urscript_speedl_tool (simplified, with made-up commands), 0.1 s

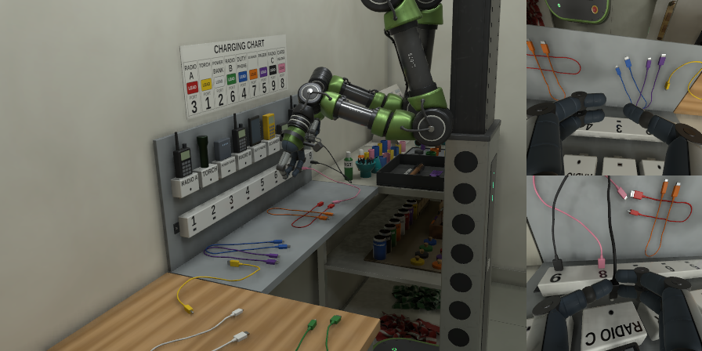R 148 441 1971, -28 95 -13, -32 -22 -92, 4, tips 0 -11 127, 12 10 130, -12 10 132. L 45 439 1519, -20 97 11, -48 0 -88, 21, tips 0 20 130, 12 -18 131, -12 -19 130. Base. Camera 646, -2 27 96, 100 6 0

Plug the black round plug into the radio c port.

right: speedl(in_tool([0.000, 0.000, 0.000, 0.00, 0.00, 0.00]), a=5)
right: rq_move(255)
right: set_thumb([0.000, 0.000, 0.000])
right: set_index([0.000, 0.000, 0.000])
right: set_middle([0.000, 0.000, 0.000])
left: speedl(in_tool([0.000, 0.000, 0.000, 0.00, 0.00, 0.00]), a=5)
left: rq_move(212)
left: set_thumb([0.000, 0.000, 0.000])
left: set_index([0.000, 0.000, 0.000])
left: set_middle([0.000, 0.000, 0.000])
set_base([0.000, 0.000, 0.00])
